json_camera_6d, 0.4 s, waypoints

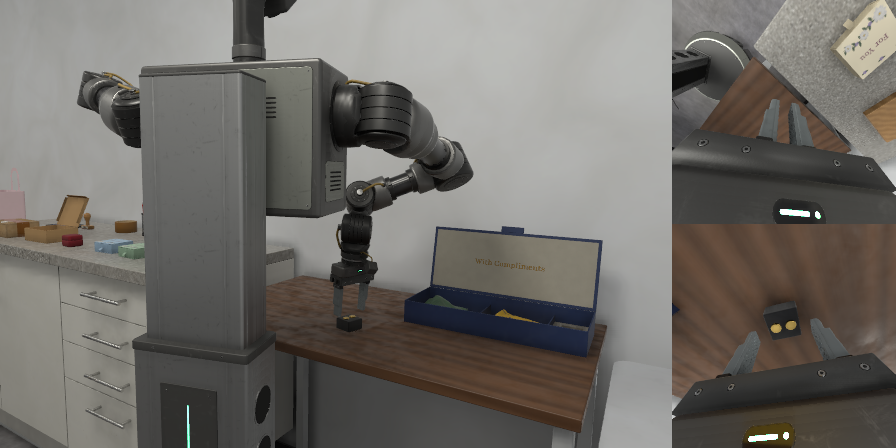R 35 215 1260, -8 98 20, -76 7 -65, 72. L -425 -12 1434, -2 99 12, 2 -12 99, 15. Base. Camera 420, 2 -99 -12
{"right": {"position": [0.035, 0.215, 1.260], "rotation": [0.651, 0.201, -0.732, -0.755, 0.074, -0.652], "gripper": 0.072}, "left": {"position": [-0.425, -0.012, 1.434], "rotation": [-1.000, -0.018, 0.020, 0.022, -0.118, 0.993], "gripper": 0.015}, "base": [0.000, 0.000, 0.000]}

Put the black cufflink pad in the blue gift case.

{"right": {"position": [0.035, 0.242, 1.264], "rotation": [0.652, 0.203, -0.730, -0.754, 0.072, -0.653], "gripper": 0.032}, "left": {"position": [-0.425, -0.013, 1.434], "rotation": [-1.000, -0.018, 0.020, 0.022, -0.118, 0.993], "gripper": 0.015}, "base": [0.000, 0.000, -0.001]}
